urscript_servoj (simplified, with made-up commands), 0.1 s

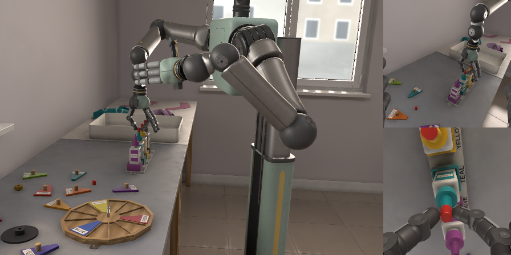R joints 105 53 -125 125 -66 -6 -3, 408 -265 173, 1 0 -100, -95 32 -1, 12, tips 0 -17 145, 23 79 145, 0 13 147, -23 80 145. L joints -16 47 47 136 -69 38 158, 379 225 462, 33 -93 -16, -94 -34 4, 126, tips 0 76 145, 23 -74 147, 0 -74 147, -23 -74 147. Torso joints 844. Base. Camera 518 1470 585, -19 -95 -23, -98 19 4
right: servoj([1.8275, 0.9297, -2.1749, 2.1835, -1.1546, -0.1029, -0.0588])
right: rq_move(230)
right: set_thumb([0.000, -0.017, 0.145])
right: set_index([0.023, 0.079, 0.145])
right: set_middle([0.000, 0.013, 0.147])
right: set_ring([-0.023, 0.080, 0.145])
left: servoj([-0.2734, 0.8170, 0.8165, 2.3770, -1.2039, 0.6695, 2.7512])
left: rq_move(0)
left: set_thumb([0.000, 0.076, 0.145])
left: set_index([0.023, -0.074, 0.147])
left: set_middle([0.000, -0.074, 0.147])
left: set_ring([-0.023, -0.074, 0.147])
set_torso([0.844])
set_base([0.000, 0.000, 0.0000])

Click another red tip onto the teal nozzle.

right: servoj([1.8408, 0.9345, -2.1673, 2.1925, -1.1674, -0.0908, -0.0528])
right: rq_move(219)
right: set_thumb([0.000, -0.021, 0.144])
right: set_middle([0.000, 0.016, 0.146])
left: servoj([-0.2738, 0.8166, 0.8175, 2.3776, -1.2042, 0.6699, 2.7514])
set_base([0.000, 0.000, -0.0002])
